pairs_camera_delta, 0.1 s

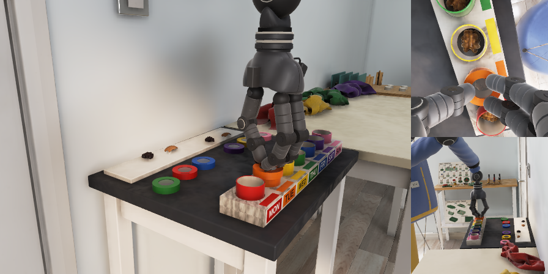R 108 31 587, -1 96 28, 58 23 -78, 11, tips 0 -17 176, 15 17 178, -15 16 178. Camera 274, 1 -96 -28

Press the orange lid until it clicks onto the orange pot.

position x=+0 y=+8 z=+2 grip=+2 thumb thumb_x=+0 thumb_y=-1 thumb_z=+1 index index_x=+0 index_y=+0 index_z=+0 middle middle_x=+0 middle_y=+1 middle_z=+1
